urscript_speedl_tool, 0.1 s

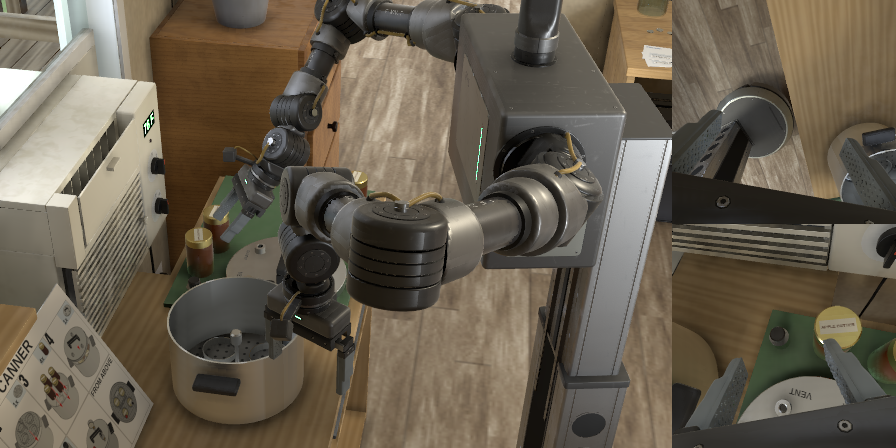R -207 1163 1692, -61 77 -18, -29 0 96, 71. L -19 964 1053, 0 100 0, -80 0 59, 110. Base. Camera 1334, 1 56 83, 100 -2 0

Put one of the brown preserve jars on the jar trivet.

speedl(in_tool([-0.027, 0.175, 0.068, 0.00, 0.00, 0.00]), a=5) # right
rq_move(89) # right
speedl(in_tool([0.000, 0.000, 0.000, 0.00, 0.00, 0.00]), a=5) # left
rq_move(0) # left
set_base([0.000, 0.000, 0.00])
